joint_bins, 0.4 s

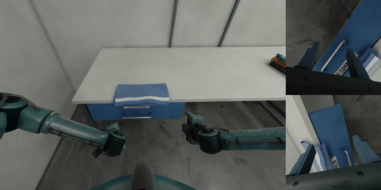R joints 71 53 -113 122 1 -66 16, 470 -208 838, 78 0 -62, -62 5 -78, 75. L joints 74 28 -119 113 21 -82 44, 440 122 791, 64 14 -75, 67 38 64, 54. Torso joints 399. Base. Head 0 42. Camera 113 0 1334, 74 0 -67, 0 -100 0

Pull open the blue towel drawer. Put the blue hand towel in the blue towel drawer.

100 99 131 91 59 115 159 175 114 107 113 87 84 136 128 117 128 128 128 128 128 128
